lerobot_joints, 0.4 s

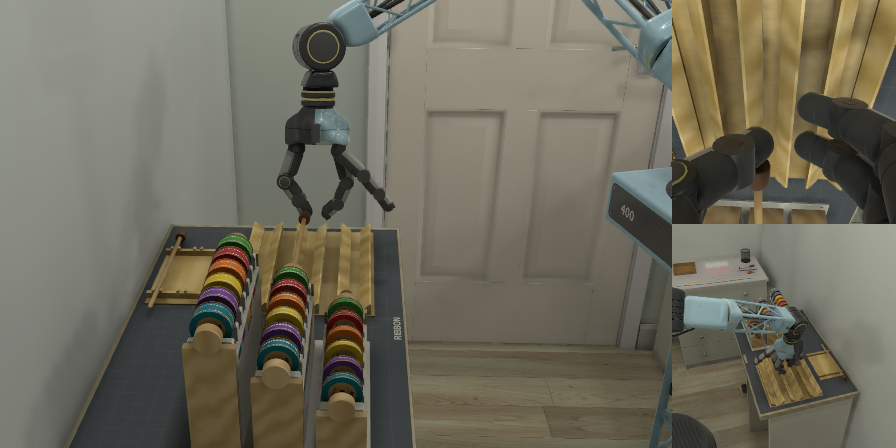R joints 84 61 67 103 -48 59 -166, 590 -361 109, 7 24 -97, -97 26 0, 15, tips 0 -20 176, 30 18 178, 0 18 178, -30 125 157. Torso joints 555. Base. Camera 854 929 727, -20 -87 -44, -97 22 0
{"j1.pos": 83.8, "j2.pos": 61.3, "j3.pos": 66.6, "j4.pos": 102.9, "j5.pos": -48.3, "j6.pos": 58.7, "j7.pos": -165.9, "grip.pos": 10, "thumb_x.pos": 0.0, "thumb_y.pos": -19.9, "thumb_z.pos": 175.6, "index_x.pos": 30.3, "index_y.pos": 17.8, "index_z.pos": 177.8, "middle_x.pos": 0.0, "middle_y.pos": 18.0, "middle_z.pos": 177.7, "ring_x.pos": -30.3, "ring_y.pos": 124.5, "ring_z.pos": 156.7, "t1.pos": 555.1, "forward.pos": 0.0, "left.pos": 0.0, "turn_left.pos": 0.0}

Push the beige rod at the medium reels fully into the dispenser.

{"j1.pos": 83.2, "j2.pos": 60.3, "j3.pos": 67.0, "j4.pos": 104.0, "j5.pos": -47.9, "j6.pos": 58.2, "j7.pos": -164.5, "grip.pos": 9, "thumb_x.pos": 0.0, "thumb_y.pos": -19.8, "thumb_z.pos": 175.4, "index_x.pos": 30.3, "index_y.pos": 17.9, "index_z.pos": 177.8, "middle_x.pos": 0.0, "middle_y.pos": 18.1, "middle_z.pos": 177.7, "ring_x.pos": -30.3, "ring_y.pos": 124.3, "ring_z.pos": 156.7, "t1.pos": 555.2, "forward.pos": 0.0, "left.pos": 0.0, "turn_left.pos": 0.0}
